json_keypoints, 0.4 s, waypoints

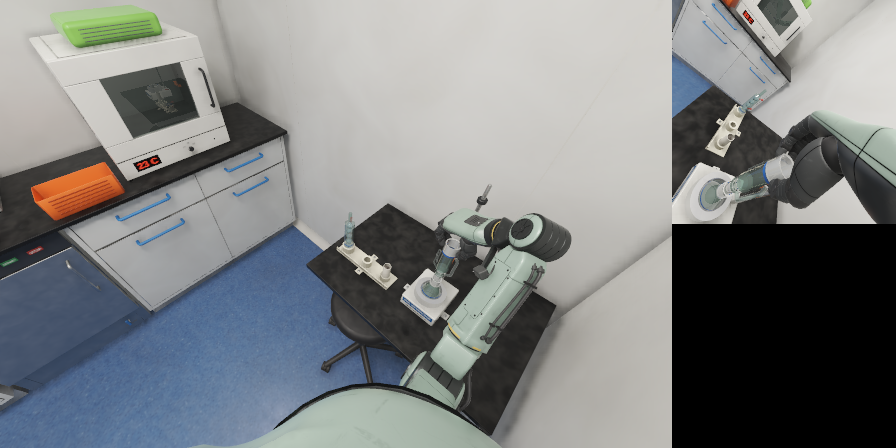R 653 -79 312, 28 -6 -96, 59 80 12, 34, tips 20 28 149, 30 81 150, 8 82 150, -14 52 67. Base. Camera 104 32 883, 64 27 -72, 39 -92 0
{"arm": {"points": [619.2, -71.5, 427.2, 636.8, -100.0, 308.8, 668.8, -57.0, 315.5], "thumb": [19.6, 28.4, 148.7], "index": [30.4, 80.8, 149.5], "middle": [8.1, 82.1, 149.7], "ring": [-13.6, 52.2, 67.3]}, "base": [0.0, 0.0, 0.000]}

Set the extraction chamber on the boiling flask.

{"arm": {"points": [619.1, -71.3, 405.9, 641.0, -94.2, 288.5, 664.1, -63.1, 293.2], "thumb": [20.6, 43.1, 145.7], "index": [29.5, 74.1, 147.8], "middle": [7.9, 76.0, 147.7], "ring": [-13.6, 52.3, 67.3]}}
